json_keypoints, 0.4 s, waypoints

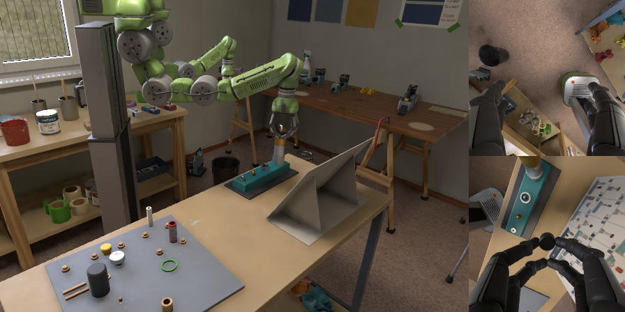R 604 -274 266, -1 0 -100, 94 -34 -1, 20, tips 18 -17 146, 18 19 146, -18 7 142, -18 -6 142. L 416 457 233, 0 0 -100, 0 -100 0, 126, tips 18 74 147, 18 -74 147, -18 -74 147, -18 74 147. Base. Camera 360 -1446 751, 5 90 -44, 100 -4 2
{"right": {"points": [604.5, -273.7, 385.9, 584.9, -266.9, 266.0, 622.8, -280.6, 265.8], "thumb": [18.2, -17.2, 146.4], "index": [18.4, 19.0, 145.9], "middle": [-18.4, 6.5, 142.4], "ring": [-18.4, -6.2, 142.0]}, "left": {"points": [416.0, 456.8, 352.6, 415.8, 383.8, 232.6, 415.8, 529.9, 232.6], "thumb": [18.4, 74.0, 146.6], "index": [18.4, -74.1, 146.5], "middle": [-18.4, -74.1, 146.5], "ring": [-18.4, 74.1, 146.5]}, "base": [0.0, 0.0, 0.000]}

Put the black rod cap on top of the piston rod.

{"right": {"points": [630.7, -138.0, 402.0, 618.0, -136.3, 282.0, 643.2, -139.3, 282.0], "thumb": [18.3, -5.4, 142.1], "index": [18.4, 2.8, 139.9], "middle": [-18.4, 1.9, 140.5], "ring": [-18.4, -2.7, 140.0]}, "left": {"points": [415.9, 457.3, 352.4, 415.7, 384.2, 232.4, 415.7, 530.3, 232.3]}, "base": [-0.1, -0.2, 0.000]}
